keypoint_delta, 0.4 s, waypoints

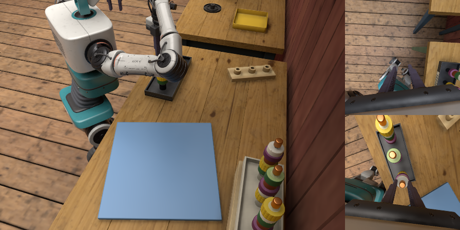R -47 679 975, 0 100 0, 72 0 -70, 36. L -293 630 1342, 1 100 1, 100 -1 -10, 40. Base. Camera 870, 0 73 68, 100 0 0

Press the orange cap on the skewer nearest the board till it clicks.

R525467488484500518515500481 B500500500
